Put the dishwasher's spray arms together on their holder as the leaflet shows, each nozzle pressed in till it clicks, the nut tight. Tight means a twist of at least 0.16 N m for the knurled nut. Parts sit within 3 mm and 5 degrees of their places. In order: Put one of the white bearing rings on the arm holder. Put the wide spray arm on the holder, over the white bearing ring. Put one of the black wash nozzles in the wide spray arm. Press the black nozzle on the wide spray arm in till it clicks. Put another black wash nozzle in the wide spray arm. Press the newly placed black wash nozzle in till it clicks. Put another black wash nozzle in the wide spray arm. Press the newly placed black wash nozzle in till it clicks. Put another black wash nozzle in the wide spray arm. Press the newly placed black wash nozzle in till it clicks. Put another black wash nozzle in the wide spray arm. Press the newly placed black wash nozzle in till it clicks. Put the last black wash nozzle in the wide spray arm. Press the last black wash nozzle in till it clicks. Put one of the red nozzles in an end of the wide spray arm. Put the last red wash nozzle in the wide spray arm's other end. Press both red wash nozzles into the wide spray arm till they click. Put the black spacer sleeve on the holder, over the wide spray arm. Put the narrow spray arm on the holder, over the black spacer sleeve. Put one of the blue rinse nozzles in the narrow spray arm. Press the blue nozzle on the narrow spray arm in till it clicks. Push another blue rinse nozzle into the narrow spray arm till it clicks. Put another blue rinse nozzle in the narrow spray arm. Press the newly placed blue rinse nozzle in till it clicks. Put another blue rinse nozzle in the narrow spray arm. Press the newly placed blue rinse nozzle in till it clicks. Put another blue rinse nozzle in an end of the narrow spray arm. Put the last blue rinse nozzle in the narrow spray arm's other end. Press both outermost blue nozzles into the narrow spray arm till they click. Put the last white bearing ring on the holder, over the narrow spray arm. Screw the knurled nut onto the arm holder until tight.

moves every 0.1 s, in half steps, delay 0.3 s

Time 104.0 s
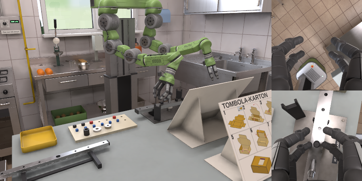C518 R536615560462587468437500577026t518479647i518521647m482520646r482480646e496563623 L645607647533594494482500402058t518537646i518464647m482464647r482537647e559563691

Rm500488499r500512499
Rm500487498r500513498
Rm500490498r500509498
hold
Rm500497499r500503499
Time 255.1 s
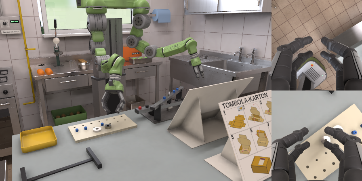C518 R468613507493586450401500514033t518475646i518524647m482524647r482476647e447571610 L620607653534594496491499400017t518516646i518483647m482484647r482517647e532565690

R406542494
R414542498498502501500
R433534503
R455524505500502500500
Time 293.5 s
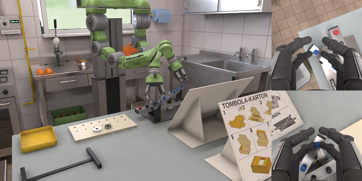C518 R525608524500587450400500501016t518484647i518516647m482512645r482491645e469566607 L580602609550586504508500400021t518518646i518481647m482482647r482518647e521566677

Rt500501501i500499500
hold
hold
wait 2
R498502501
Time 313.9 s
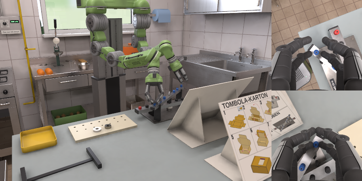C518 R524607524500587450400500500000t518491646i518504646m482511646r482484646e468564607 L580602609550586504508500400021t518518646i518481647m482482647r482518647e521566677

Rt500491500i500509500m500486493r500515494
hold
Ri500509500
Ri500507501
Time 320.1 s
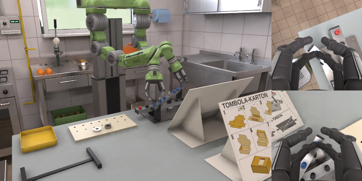C518 R525605524500587450400500500016t518484646i518516647m482507645r482493645e469563607 L580604610550586504509500400017t518516646i518483647m482493645r482507645e521567678

R498520501m500491497r500505498 L499518502r500494498
R498528499m500489496r500508497 L501526502m500504499
Rm500488495r500511495 L501526502m500507497
R500522500m500488495r500515493 Lm500509496
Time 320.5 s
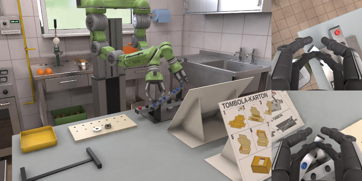C518 R525605524500586450400500500016t518484646i518516647m482506645r482493645e469563607 L580605610550586504508499400017t518516646i518483647m482492645r482505644e522567677

Rm500487494r500516492 Lm500512495
hold
R500518500m500499500r500503499 L499514502m500510496r500498500
R500500500m500499500r500501500 L499498502m500503499r500499500
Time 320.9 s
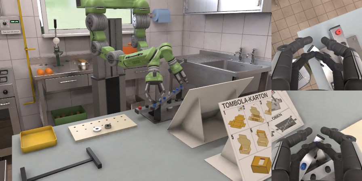C518 R525606524500586450400500500016t518484646i518516647m482506645r482492645e469564606 L581606610550586503508499400017t518516646i518483647m482491646r482503643e522568677

R494482498504502501500t500499500i500501500m500500501r500499500 L506480502t500501500i500499500m500499500r500501500
R468476489510510501500t500498500i500502500m500501500r500498500 L527466507501502502500t500502500i500498500m500496500r500503500
R434478482519520499500t500494500i500506500m500512501r500489501 L547460517499504504500t500501500i500499500m500493500r500509502e518476496
R406494479526526497500t500489500i500511500m500518501r500483501 L562470539498506506500r500510503
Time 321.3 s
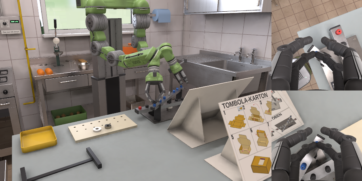C518 R525606524500587450400500500016t518484646i518516647m482506645r482492645e469564606 L580606610550587504508500400017t518516646i518483647m482492646r482504643e522568677

R393508476526528495500t500487500i500513500m500520501r500481501 L571480558498508506500t500499500i500501500m500495501r500509503
R389520473526528497500t500493500i500508500 L577488570498508506500
R392526469524526496500m500508500 L575494576500508508500r500503501
R396530470522524494500 L573498577500506508500
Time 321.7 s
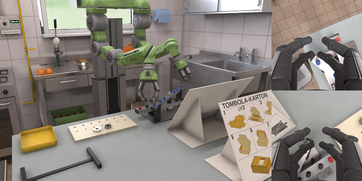C518 R510603520495593464401500515033t518475647i518524647m482519646r482480646e464560600 L592599615547588502505500400020t518518646i518482647m482485646r482512645e526564679

R396534470522522494500e462488463 L570502579500506506500
R396538472520520495500e463488461 L565506582501506504500r500501500
R395540474516520494500 L562508585501506504500
R397546475514518493500 L559508588500506506500
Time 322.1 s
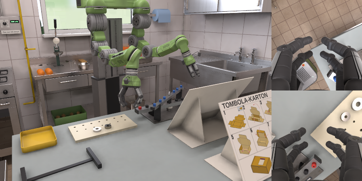C518 R490608514494598480405501531044t518470647i518530647m482529647r482470647e459559595 L606598629542591499500499400018t518517646i518483647m482483647r482516647e529564683

R401550476514516493500 L557510588500506506500
R411554478510512494500 L555514587501506504500
R420556481505508497500 L553520589501504504500
R440548486502504499500 L545522587
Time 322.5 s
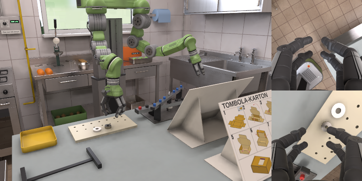C518 R466619508498600496411500546044t518470647i518530647m482530647r482470647e448557584 L621600648536593497495499400018t518517646i518483647m482483647r482517647e535563688

R459534491 L536522582500502500500
R480516497 L524520564500502500500
L515516545
L506508524
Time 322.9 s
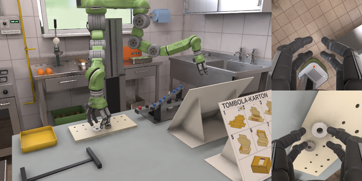C518 R452629504500600501414500550044t518470647i518530647m482530647r482470647e443558580 L631604664534594496492499400018t518517646i518483647m482483647r482517647e539564691

L502502509
hold
hold
hold
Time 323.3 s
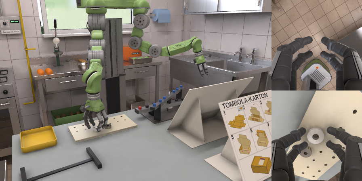C518 R449632504500600501414500550044t518470647i518530647m482530647r482470647e442559579 L634608674533594496491499400018t518517646i518483647m482483647r482517647e540565694

hold
hold
R499496502
hold
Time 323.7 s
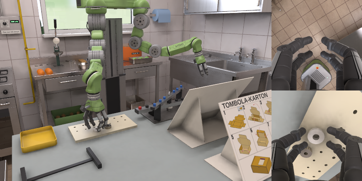C518 R449632503500600500414500550044t518470647i518530647m482530647r482470647e442559579 L634607674534594496491499400018t518517646i518483647m482483647r482517647e540565694

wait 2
R501508504t500501500i500498500m500498500r500502500
R503518505t500508498i500487497m500488497r500512497
R503520505t500502500i500498500m500498500r500502500
R503514505t500507499i500490498m500491498r500509498
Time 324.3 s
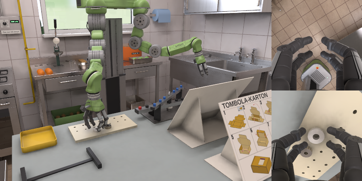C518 R449632503500600500414500550043t518470647i518530647m482530647r482470647e442559579 L634607674534594496491499400018t518517646i518483647m482483647r482517647e540565694

R501508504t500498501i500504501m500503501r500496501
Ri500505501m500503501
Rt500496501i500508501
Rt500496501i500507501m500504501r500496501
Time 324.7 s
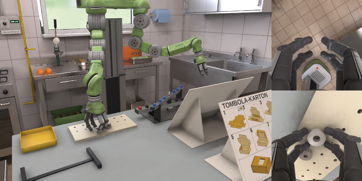C518 R450635504500600500414500550029t518476646i518521645m482522645r482478645e442560580 L634607674534594496491499400018t518517646i518483647m482483647r482517647e540564694

Rt500501501i500500501m500500501r500501501
Rt500508501i500492501m500493501r500507501
Rt500504499i500495499m500495499r500505499
Rt500516494i500477492m500477492r500522492
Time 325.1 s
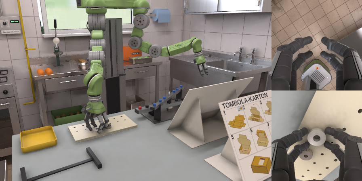C518 R450635504500600500414500550036t518474646i518526646m482525646r482475646e442560580 L635608674534594496491499400018t518517646i518483647m482483647r482517647e540565693

Rt500526489i500465483m500465483r500535483
R497506503t500527488i500465482m500465481r500535481
hold
Rt500523489i500467482
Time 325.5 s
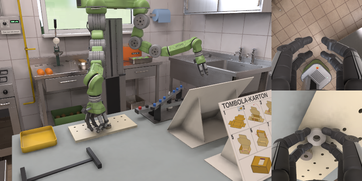C518 R450635504500600500413500550019t518482645i518517644m482516644r482483644e442560580 L635608674534594496491499400018t518517646i518483647m482483647r482517647e540565693

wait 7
R497504503
R497500503
R497484505
R500462506500498500500
R513440512500494500500
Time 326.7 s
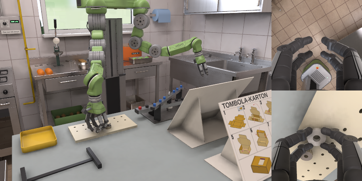C518 R450635504500600500413500550016t520485644i518516644m482515644r482484644e442560580 L635608674534594496491499400018t518517646i518483647m482483647r482517647e540565693

R531428525500490500500
R551428541500484500500
R569434552502478501500
R580446558502478501500t498521490i501466482m501467482r501533482
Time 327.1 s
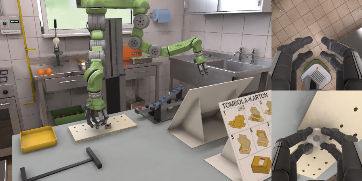C518 R451628505500600500413500548015t520485644i518516644m482515644r482484644e443559582 L634607674534594496491499400018t518517646i518483647m482483647r482517647e540565693

R583454560502478501500
R585462562502478501500i501466481m501467481r501534481
R586466564502478501500t498522489i501467481m501467481r501534481
R586470564502478499500i501467481m501467481r501534481
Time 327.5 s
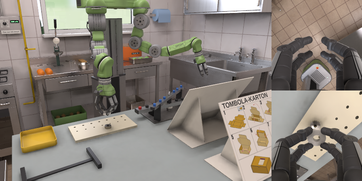C518 R467614516500600499406500534015t520485644i518516644m482515644r482484644e449557592 L635608674534594496491499400018t518517646i518483647m482483647r482517647e540565693

R588472565502480499500i501467481m501467481r501534481
R588476565502480499500i501467481m501467481r501534481
R588478565502480501500i501467481m501467481r501534481
R588480565502480501500i501467481m501467481r501534481
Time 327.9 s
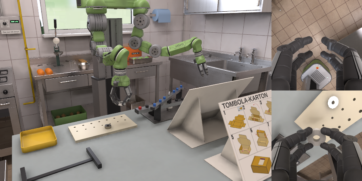C518 R483607527500600499402500521015t519485645i518516644m482515645r482484644e453556598 L635608674534594496491499400018t518517646i518483647m482483647r482517647e540565693

R588484567502482499500i501467481m501467481r501534481
R588484565501482498500i501467481m501467481r501534481
R588486565501482498500i502467481m502467481r502534481
R588490565501484498500i502467481m502467481r502534481e540486515
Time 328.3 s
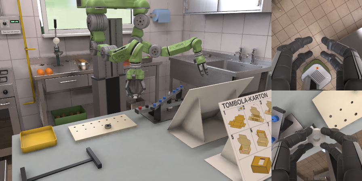C518 R504602542499600500400499505015t519485645i518516644m482515645r482484644e461554605 L635608674534594496491499400018t518517646i518483647m482483647r482517647e540565693

R588490565501484498500i502467481m502467481r502534481
R586492564501486498500i502467481m502467481r502534481
R586496564501488498500i502467481m502467481r502534481
R583500561501490498500i502467481m502467481r502534481
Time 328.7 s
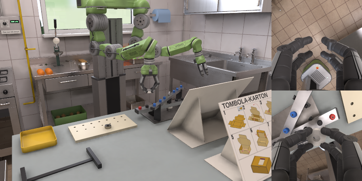C518 R524600556500600499400500492015t519485645i518516644m482515645r482484644e469552608 L635608674534594496491499400018t518517646i518483647m482483647r482517647e540564693

R578502558501494498500i502467481m502467481r502534481
R560502545501496498500i502467481m502467481r502534481
R539502531i502467481m502467481r502534481
R517502515i502467481m502467481r502534481
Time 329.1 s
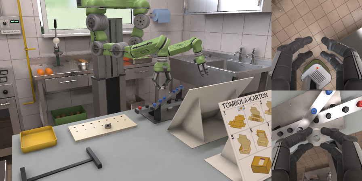C518 R543599569499600499401499484015t519485645i518516644m482515645r482484644e480550611 L635608674534594496491499400018t518517646i518483647m482483647r482517647e540564693

Ri502467481m502467481r502534481
Ri502467481m502467481r502534481
Ri502467481m502467481r502534481
Ri502467481m502467481r502534481
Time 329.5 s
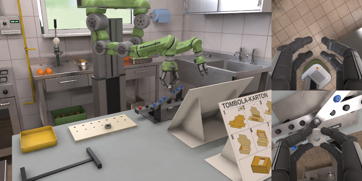C518 R551600575500600500402500482015t519485645i518516644m482515645r482484644e483550612 L635608674533594496491499400018t518517646i518483647m482483647r482517647e540564694

Ri502467481m502467481r502534481
Ri502467481m502467481r502534481
R496498499i502467481m502467481r502534481
R494498498i502467481m502467481r502534481
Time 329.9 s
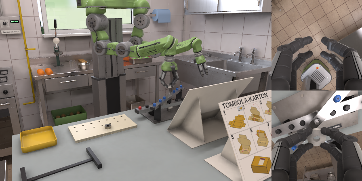C518 R550600575500600500402500483015t519485645i518516644m482515645r482484644e483550612 L635608674533594496491499400018t518517646i518483647m482483647r482517647e540564694

Ri502467481m502467481r502534481
Ri502467481m502467481r502534481
Ri502467481m502467481r502534481
R498504491i502467481m502467481r502534481
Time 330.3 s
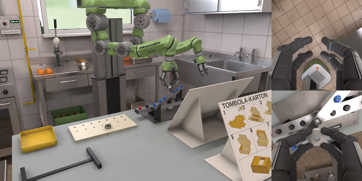C518 R550600575500600500402500483015t519485645i518516644m482515645r482484644e483550611 L635608674533594496491499400018t518517646i518483647m482483647r482517647e540564694

R500512475i502467481m502467481r502534481
R500518469i502467481m502467480r502534481
R498522475i503467481m503467481r503534482
R498526485i503467481m503467481r503534482
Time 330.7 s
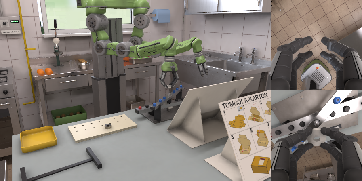C518 R550602572500600500402500482015t519485645i518516644m482515645r482484644e484550610 L635608674533594496491499400018t518517646i518483647m482483647r482517647e540564694

R495528495i503467481m503467481r503534481
R496528499i503467481m503467480r503534481
R496526501i503467481m503467480r503534481
R498520501i503467481m503467480r503534481
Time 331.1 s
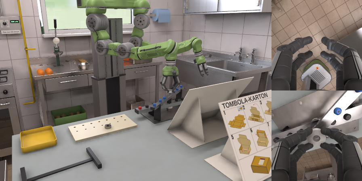C518 R551607568500600500402500483015t519485645i518516644m482515645r482484645e484552608 L635608674533594496491499400018t518517646i518483647m482483647r482517647e540564694

Ri503467481m503467481r503534481
Ri503467481m503467481r503534481
Rt498521490i503467481m503467481r503533482
Ri503467481m503467481r503533482
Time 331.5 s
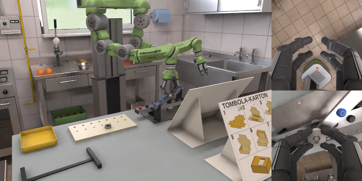C518 R551611569500600500402500482015t519485645i518516644m482515645r482484645e484554608 L635608674533594496491499400018t518517646i518483647m482483647r482517647e540564694

Rt499511495i502482492m502482492r502518492
Rt500501500i500499500m500499500r500501500
Rt500499500i500501500m500501500r500499500
Rt500499500i500501500m500501500r500499500
R496490501t500499500i500501500m500501500r500499500
R496472501t500498500i500502500m500502500r500498500
R491452495500498500500t499493500i500508500m500509500r500493500
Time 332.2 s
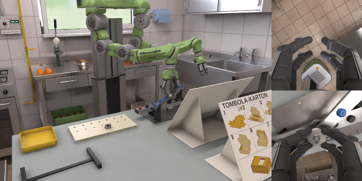C518 R551611569500600500402500482020t519482645i518518645m482517645r482482645e484554608 L635608674533594496491499400018t518517646i518483647m482483647r482517647e540564694

R478444488500494500500t499491500i500510501m500511501r500491501
R453454473500490500500t499493501i500507501m500508501
R427476456500484500500t500498501i500503501r500497501
R409494445502480501500
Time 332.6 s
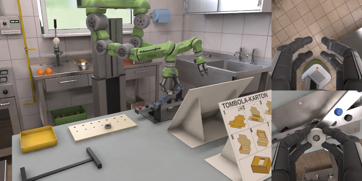C518 R550605568500600500402500481030t519477646i518523645m482522645r482478645e483551608 L635608674533594496491499400018t518517646i518483647m482483647r482517647e540564694

R404506439501480502500
R406512440499482502500
R408518442499484502500
R408520442499484502500
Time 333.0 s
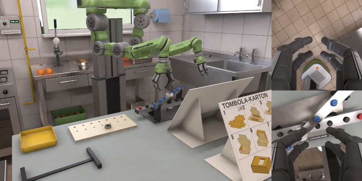C518 R535600558501600500405501470039t519473646i518528646m482528646r482473646e473551606 L635608674533594496491499400018t518517646i518483647m482483647r482517647e540564694

R408524442499484502500
R409526445500486500500
R410528443500486500500
R410530443499486502500
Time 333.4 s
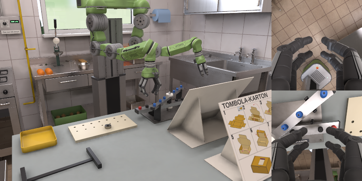C518 R515604545500600500409500458039t519473647i518528646m482528646r482473646e464553603 L635608674533594496491499400018t518517646i518483647m482483647r482517647e540564694

R411532445499486502500
R413534446498488501500
R411536445498488499500
R413538446500488500500
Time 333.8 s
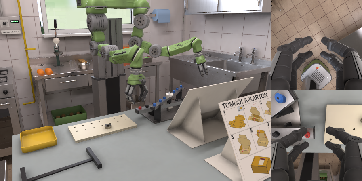C518 R499610535500600501413500450039t519473647i518528646m482528646r482473646e459554600 L635608674533594496491499400018t518517646i518483647m482483647r482517647e540564694

R415540446499490502500
R418544449498492501500
R424546453
R436542462498498499500
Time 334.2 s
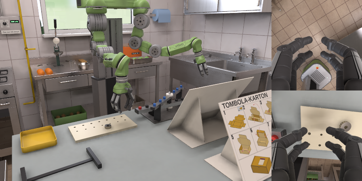C518 R478619521500600501419501441039t519473647i518528646m482528646r482473646e451556592 L635608674534594496491499400018t518517646i518483647m482483647r482517647e540564694

R453532473
R473520485
R489508495
hold
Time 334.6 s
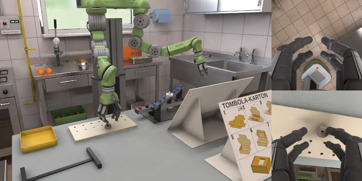C518 R463628512500600501421501439039t519473647i518528646m482528646r482473646e447557586 L634607674534594496491499400018t518517646i518483647m482483647r482517647e540564694

hold
hold
hold
R499498502
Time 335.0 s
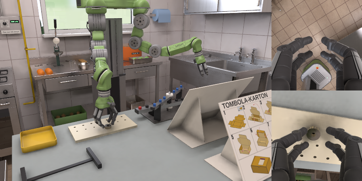C518 R461630510500600501421500439039t519473647i518528646m482528646r482473646e447557585 L634607674534594496491499400018t518517646i518483647m482483647r482517647e540564694

R501498502
hold
R499498502
hold
hold
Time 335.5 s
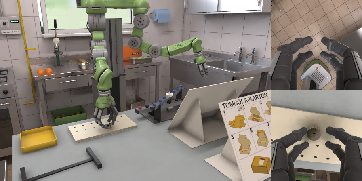C518 R462630510500600500421500439039t519473647i518528646m482528646r482473646e447557586 L634607674534594496491499400018t518517646i518483647m482483647r482517647e540564694

R503498503500506500500
R505496503500512500500
R507498504500514500500
R507500506498512499500
hold
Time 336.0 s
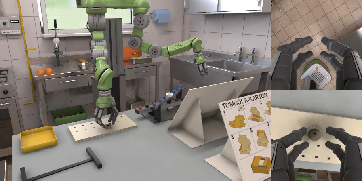C518 R462630510500600500418500442039t519473647i518528646m482528646r482473646e447558586 L634607674534594496491499400018t518517646i518483647m482483647r482517647e540564694

R499498502500502500500
hold
hold
R499506502t500503500i500498500m500498500r500502500
